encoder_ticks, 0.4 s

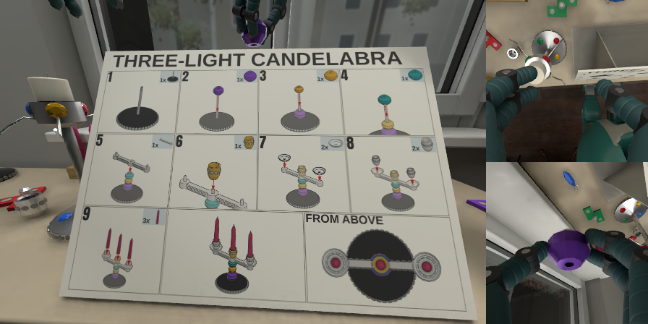R joints 126 44 -64 83 103 -83 -86, 540 54 318, 15 37 -92, -92 39 0, 35, tips 0 -26 145, 12 25 146, -12 27 146. L joints 152 87 -100 108 -58 99 -39, 432 266 331, 0 0 -100, 0 -100 0, 59, tips 0 39 145, 12 -37 146, -12 -37 146. Torso joints 395. Base. Head 10 20. Camera 189 16 201, 93 16 -34, 17 -98 0
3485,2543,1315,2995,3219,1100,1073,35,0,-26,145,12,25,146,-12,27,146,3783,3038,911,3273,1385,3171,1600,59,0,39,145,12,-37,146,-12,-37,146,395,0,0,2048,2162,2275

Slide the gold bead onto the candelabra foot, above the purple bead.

3485,2543,1314,2995,3219,1100,1073,20,0,-12,140,12,15,144,-12,15,143,3782,3038,910,3273,1385,3171,1599,60,0,40,145,12,-38,146,-12,-38,146,395,-5,52,2055,2161,2275
